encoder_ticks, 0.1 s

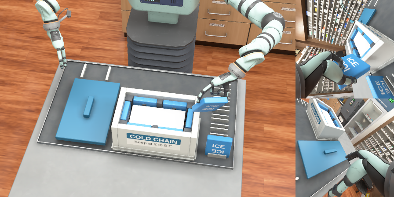R joints 62 103 -54 117 114 -56 23, 454 -347 202, 0 0 -100, 90 43 0, 81, tips 13 -16 101, 17 93 103, 3 95 103. L joints 69 66 -41 79 123 -70 -39, 623 269 242, 45 -1 -90, -28 95 -15, 46, tips 16 -11 106, 16 -29 61, 3 -109 100. Torso joints 277. Base. Camera 1768 199 1579, -64 -10 -76, -15 99 0
2752,3220,1434,3376,3343,1411,2308,81,13,-16,101,17,93,103,3,95,103,2831,2797,1579,2943,3443,1257,1603,46,16,-11,106,16,-29,61,3,-109,100,277,0,0,2048

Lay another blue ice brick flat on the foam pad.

2752,3221,1434,3376,3343,1411,2308,81,13,-16,101,17,94,101,4,95,103,2844,2791,1556,2949,3434,1282,1719,31,15,-29,103,16,-29,61,4,-95,105,277,0,0,2048
